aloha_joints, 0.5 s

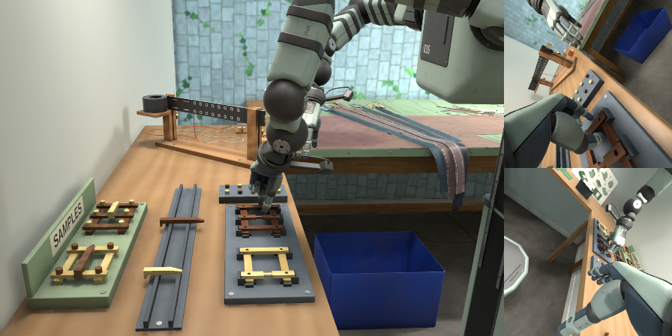R joints 105 77 46 131 31 2 -115, 328 -208 68, -1 0 -100, 36 93 -1, 81, tips 13 -10 103, 18 89 104, 3 90 105, -11 90 102. L joints 111 -21 -13 106 -50 21 -70, 440 38 28, 18 2 -98, -19 98 -1, 15, tips 12 -20 104, 13 -59 105, 6 -37 61, -8 -34 55. Torso joints 817. Base. Camera 440 859 399, 3 -94 -34, -100 -3 1
[1.936, -0.371, -0.224, 1.845, -0.870, 0.359, -1.221, 0.19, 0.012, -0.020, 0.104, 0.013, -0.059, 0.105, 0.006, -0.037, 0.061, -0.008, -0.034, 0.055, 1.826, 1.339, 0.806, 2.293, 0.536, 0.030, -2.005, 1.00, 0.013, -0.010, 0.103, 0.018, 0.089, 0.104, 0.003, 0.090, 0.105, -0.011, 0.090, 0.102, 0.817, 0.000, 0.000, 0.000]

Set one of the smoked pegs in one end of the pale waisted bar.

[2.009, -0.379, -0.220, 1.893, -0.887, 0.336, -1.214, 0.20, 0.012, -0.019, 0.104, 0.013, -0.059, 0.105, 0.006, -0.037, 0.062, -0.008, -0.034, 0.055, 1.826, 1.338, 0.806, 2.293, 0.536, 0.030, -2.005, 1.00, 0.013, -0.010, 0.103, 0.018, 0.089, 0.104, 0.003, 0.090, 0.105, -0.011, 0.090, 0.102, 0.817, 0.000, 0.000, 0.000]
